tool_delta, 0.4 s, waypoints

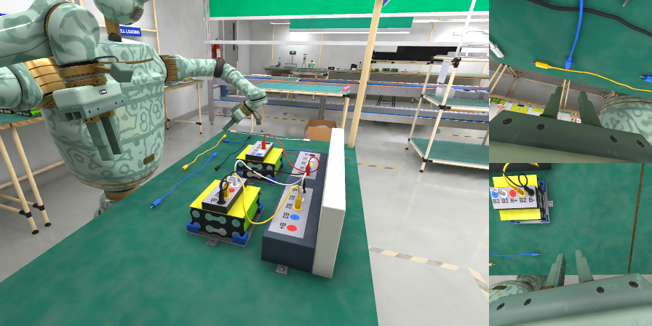R -248 181 453, 15 99 -2, -14 0 -99, 21. L -80 349 1192, -68 71 19, -27 0 -96, 32. Base. Camera 431, 1 41 91, 100 -1 0

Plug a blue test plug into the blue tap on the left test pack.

R500500500 L503487516500499500500
